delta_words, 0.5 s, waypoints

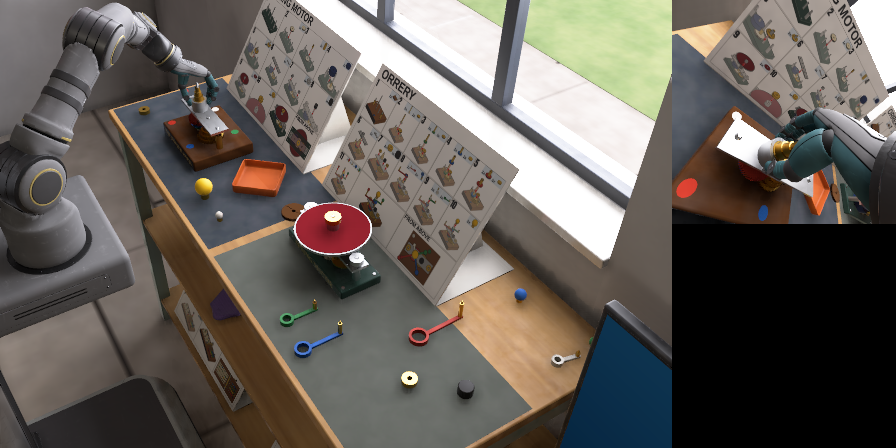R -320 937 1490, 2 100 -8, 96 0 29, 29, tips 13 18 105, 20 59 105, 5 60 105. Base. Camera 1043, 0 66 75, 100 0 0

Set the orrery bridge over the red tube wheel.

R down 9 close 15t502518496i499491498m500492497 B500500500
